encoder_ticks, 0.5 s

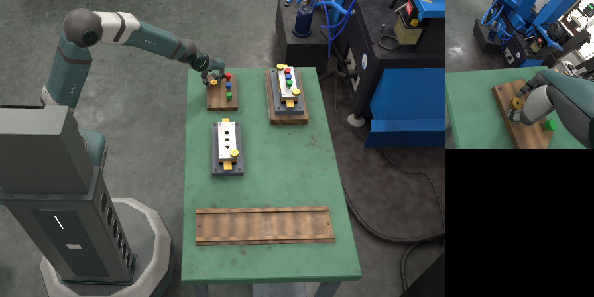R joints 56 21 110 11 0, 383 -460 33, 0 0 -100, 55 -84 0, 20, tips 15 22 124, 15 71 125, 7 43 74. Torso joints 483. Base. Camera -780 -506 1171, 60 1 -80, 2 -100 1
2690,2291,3303,2175,2052,20,15,22,124,15,71,125,7,43,74,483,0,0,2048

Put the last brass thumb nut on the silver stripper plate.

2690,2290,3303,2175,2051,11,15,29,124,15,65,125,7,43,74,483,0,0,2048
